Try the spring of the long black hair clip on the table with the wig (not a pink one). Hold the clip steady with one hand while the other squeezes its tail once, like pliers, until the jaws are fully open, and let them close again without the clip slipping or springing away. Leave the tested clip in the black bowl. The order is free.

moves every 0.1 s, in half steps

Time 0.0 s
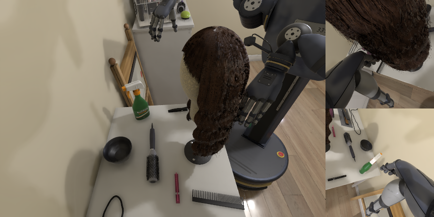C547 R498575435500600500430500429096t515488623i521606624m504606625r487607622l472604602e566526513 L561602342500600500570500571096t515512623i521394624m504394625r487393622l472396602e625570295

hold
Rm500498500
Ri498500500m500481499r500489501l500498501
Ri496500500m500456485r500458494l502476507
Ri495500500m502445462r502437467l506446496
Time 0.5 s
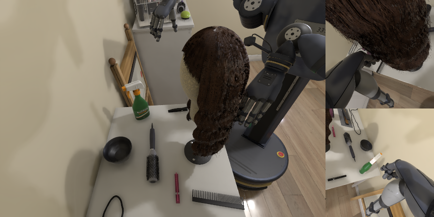C547 R498575435500600500430500429085t515488623i518605624m504571617r487576620l473588608e566526513 L561602342500600500570500571096t515512623i521394624m504394625r487393622l472396602e625570295

Rm502460457r503450448l507440468
Ri498500500m502483470l505462455
Rl501489465
Rm500499494l500500486
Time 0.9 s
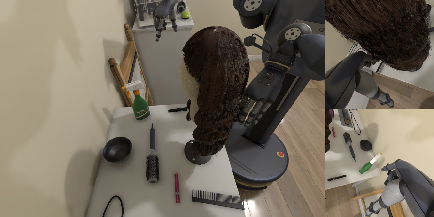C547 R498575435500600500430500429071t515488623i516605624m506543579r490539571l479538566e566526513 L561602342500600500570500571096t515512623i521394624m504394625r487393622l472396602e625570295

Rt500501500i500499500m500500495r500501495l500501494
R505516493500496502500t500509501i500491501
R510540486500488502500t500514501i500488501
R516566477501478504500t500515501i500485501
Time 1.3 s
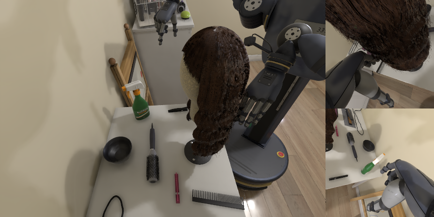C547 R499581433499600500434499425055t515499624i515594625m506543574r490540566l478539560e565527513 L561602342500600500570500571096t515512623i521394624m504394625r487393622l472396602e625570295

R518586468503472506500t500513500i500486500
R522596463503468506500t500513500i500487500
R524598463501468506500t500513500i500488500
R524598463501468508500t500512500i500488500
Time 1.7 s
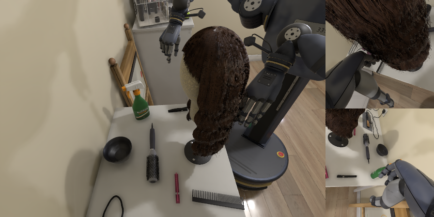C547 R504601425494600501453498412030t515515624i515577625m506543574r490540566l479539560e558533513 L560602342500600500570500571096t515512623i521394624m504394625r487393622l472396602e625570295

R526598465503468507500t500510500i500489500
R526598465503468506500t500508500i500495500
R524598463501468506500t500502500i500496500
R522598463501468508500t500503500i499498500
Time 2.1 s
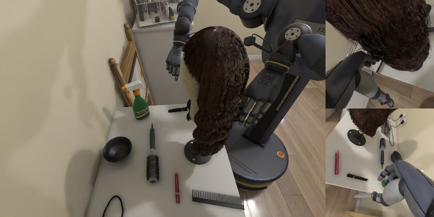C547 R509623417489599501476498403018t515523624i516569625m506543574r490540566l479539560e545540509 L560602342500600500570500571096t515512623i521394624m504394625r487393622l472396602e625570295

R524598465501468508500t500503499i500496499
R524598465501470506500t501511497i501488497m500500497r500500497l501501498
R524598463501470506500t500503499i500496499m500501500r500500499l500501500
R520586468503472506500t500506499i500494499m500500498r500500498l500501498
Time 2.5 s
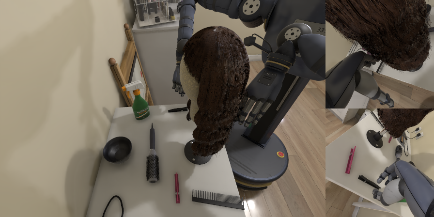C547 R514644410485599499499499400008t516530623i516562624m506544573r490540565l479539559e533555503 L560602342500600500570500571096t515512623i521394624m504394625r487393622l472396602e625570295

R516566477503478506500t499495502i499507502m500500502r500500501l500500501
R510538488501488504500
R505514495
Rr500500501
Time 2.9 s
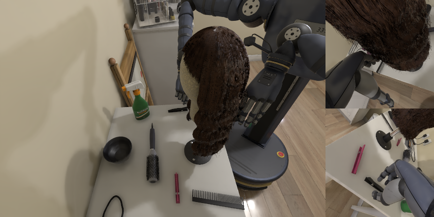C547 R515651407483598499507500400015t515526624i515568625m506544574r490540566l479539560e530563499 L560602342500600500570500571096t515512623i521394624m504394625r487393622l472396602e624570295

R500498500500500500500
hold
Rt501502500i500499500
R497504493t500505499i500497499
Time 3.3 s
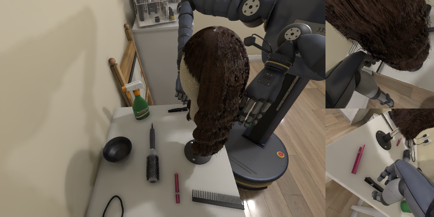C547 R515651407483598499507500400014t515526625i515567625m506544574r490540566l479539560e530563499 L560602342500600500570500571096t515512623i521394624m504394625r487393622l472396602e625570295

R490510481t501509498i501492498m500500498r500500498l500500498
R489522476500498500500t500503499i500497499m500500499r499500500l500499500
R490534479t500504499i500496499m500500498r500500499l500500499
R495536487t501507498i501493498m500500497r500500497l501500497
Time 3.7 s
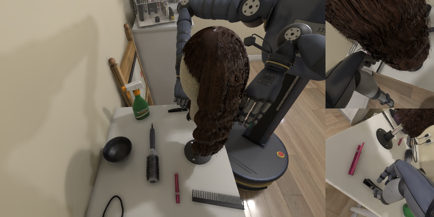C547 R513657403483599499508500400005t515533623i516562624m506543572r490540565l478539559e527569496 L560602342500600500570500571096t515512623i521394624m504394625r487393622l472396602e625570295

R499530494t501507499i501494499m500500497l501501497
R502522500t500494502i499506502m500500502r500500502l500500502
R500516500r500500502l500500502
R500514502t499490502i498509502m500500502r500500502
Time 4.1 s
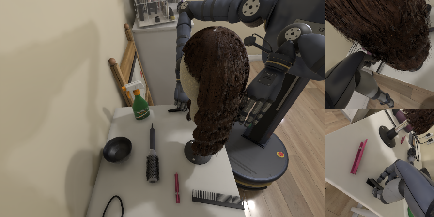C547 R513661402483599499508500400009t516530624i515565625m506543573r490540565l479539559e526572495 L561602342500600500570500571096t515512623i521394624m504394625r487393622l472396602e625570295

Rt499496500i499503500m500500502r500500501l500500501
R500500500i500501500m500500501
Ri500499500
hold
hold
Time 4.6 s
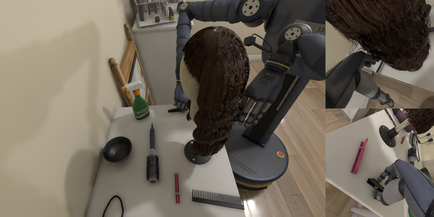C547 R513661402483598499508500400012t515527624i515566625m506543574r490540566l478539560e526573494 L561602342500600500570500571096t515512623i521394624m504394625r487393622l472396602e625570295

Rt500504500i500495500
R500502498
Rt500504500i500495500
Rt500503500i501495500
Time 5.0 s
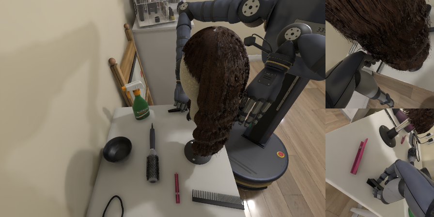C547 R513662402483598499508500400006t515532624i515561626m506543574r490540566l478539560e526573494 L561602342500600500570500571096t515512623i521394624m504394625r487393622l472396602e625570295

Rt500503500i501495500
Rt500503500i501494500
Rt500504500i500494500
Rt500501500i500496499
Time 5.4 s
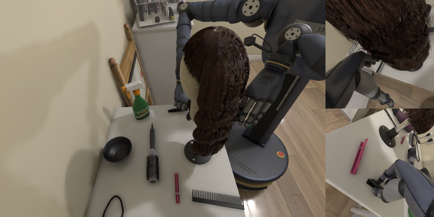C547 R513661402483598499508500400002t515533625i516557627m506543574r490540566l478539560e526573494 L561602342500600500570500571096t515512623i521394624m504394625r487393622l472396602e625570295

Rt501507498i502491497m500500498r500501499l501500499
Rt501513495i502487494m500500497r500500497l501500497
Rt502515495i503487494m500500497
Rt502515495i503485494m500500497r500500497l501500497
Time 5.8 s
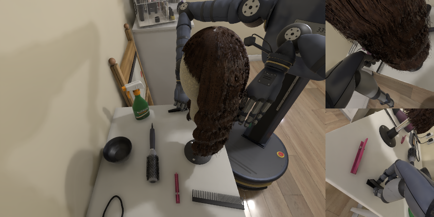C547 R513662402483598499508500400000t515534624i517556625m506544571r490540563l479539557e526573494 L560602342500600500570500571096t515512623i521394624m504394625r487393622l472396602e625570295

R500500500t501510497i501490497m500500497r500500497l501500498
Rm500500497r500500497l500500498 Li499500500m500507500r500502500
Rm500500497r500500497l500500498 Li497500500m500533494r500520501l501508504
Rt502510497m500500497r500500497l500500498 Li495500500m501555473r501551487l503537506
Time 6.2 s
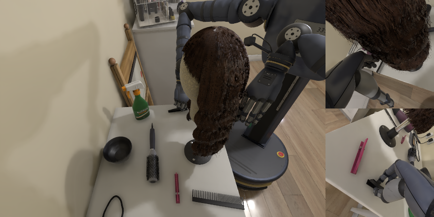C547 R513662402483598499508500400001t515534624i516556626m506544567r490540560l479539554e526573494 L561602342500600500570500571091t515512623i519394624m504417622r488407623l473401605e625570295

Li495500500m502550457r502562457l507561486
Rm500500497r500501498l500501498 Lm502527461r502541448l506552460
Ll504525456
Lm500502493l500503475
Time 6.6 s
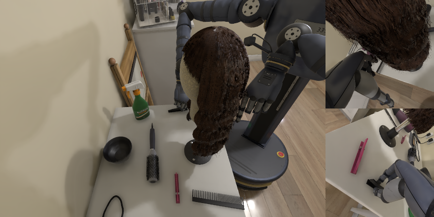C547 R513662402483598499508500400001t515534624i516556626m507544564r491541557l479540552e526573494 L561602342500600500570500571071t515512623i515395624m506457579r490460570l479461567e625570295

Rm500501498r499501499l500501499 Lm500500495l501500492
R500500500t501509498i501491497 Lt500498501i500506502r500500497l501500495
R500494500t501507499i501493498m500501500r499502499 L507500505499504506500t500490502i500516502e512490490
R500484500m500500501r500501500l500500501 L518500509499510514500t500488501i500516501l500500497e522478486
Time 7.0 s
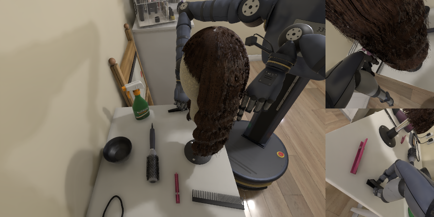C547 R513661402483599499508500400002t515534625i516556626m507545563r490542556l478541551e526573494 L561602343497600500572502570061t515507624i515407626m506456575r490460567l479461560e625569295

R502470500500502500500r500501501 L527498511496514521500t500487501i500511500r500500499e532486478
R504460497502502498500m500500501 L535500514495518527500i500509499e542506476
R501456494504502489500 L534502520495520529500i500511500e541514478
R502460487509504480500 L529506525496522531500t500497498i500512500e537520483
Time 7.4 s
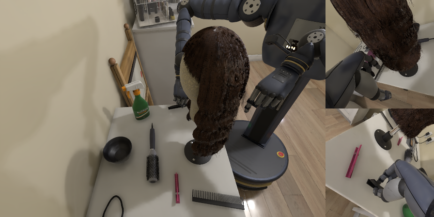C547 R513653401488599501506502400002t515534625i516557626m507545564r490543557l478541552e527569495 L567603346477597498578520559043t515496625i515420625m506456575r490460566l479461560e633569290

R503464483511506473500 L514510534495522529500t500493499i500512500e521526492
R505464481513506471500 L500512543497520529500t500490500i500505500e504530501
R505468483515506469500 L482520554497520529500t500489500i500505500e482534513
R505470481515506469500 L467524565496522531500t500489500e470548524
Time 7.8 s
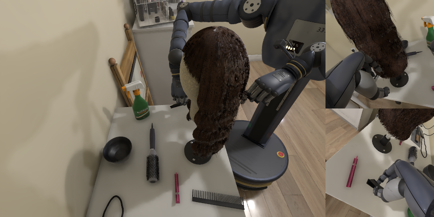C547 R515645398510599511503511401002t515534625i516557626m507545564r490543558l478541552e524573492 L565605356456590500580539546027t515485625i515429626m506456574r490460566l479461560e634575291

R505474481515506469500 L455528574495520529500t500490500i500502500e458558534
R507474480514506467500 L445530575497518527500t500494499i501508498m500500499r500500499l500500499e451554544
R507476482514506467500 L437532577497518527500t500499500i500501500m500500499r500499500l500499500e450544548
R505476481515508469500 L435534575497516525500t500496499i500504499e450538550
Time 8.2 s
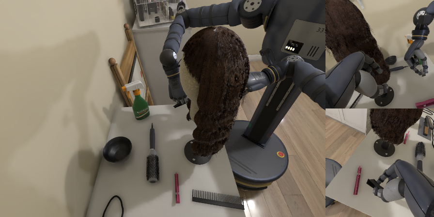C547 R517640395531593519502519402002t515534625i516557626m507545564r490543558l478541552e520578485 L554611371441581504576554535017t515477624i516434625m506457574r490460566l479461559e624586299

R505476481515508469500 L434536573496516523500t501487497i501510497m500500498r500499498l500500498e453536553
R507476482513506469500 L434536569498514521500t499499500i499497500m500500501r500501500l500501500e459534552
R505480485512504475500 L437538556499512518500t499503501r500500501e468530547
R504484489509504482500 L445538541498508513500i499492502e475524539
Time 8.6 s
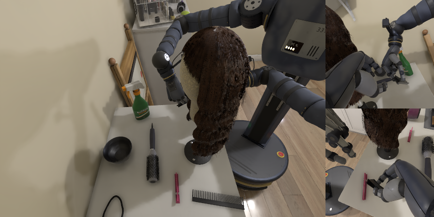C547 R519635391552581526503529404002t515534625i516557626m507545564r490543558l478541552e517582477 L538619387429570509570567525016t515475624i515431625m506457574r490460566l478461559e615593311

R503492493506502489500 L453536523499504506500e483520530
L463530509e497524519
L480520502e504522511
L494508499
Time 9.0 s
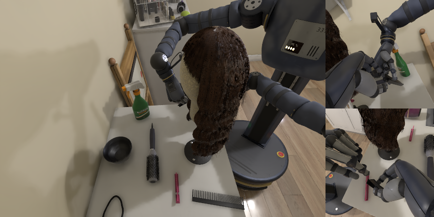C547 R519634391555579527503531405002t515534625i516557626m507545564r490543558l478541552e517583475 L532625389428569510569568524017t515476624i515430625m506457574r490459566l478461560e613597315

hold
hold
L490502502502498498500e499508508
L483508505501496494500e497518517
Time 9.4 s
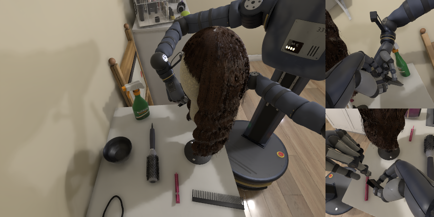C547 R519634391555579527503531405002t515534625i516557626m507545564r490543558l478541552e517583475 L530625389429570510569567525017t515476624i515430625m506457574r490459566l478461560e613598316

L479514508501496494500e502530522
L479516506e508536521
L482514503e511532516
L490512500e508524513
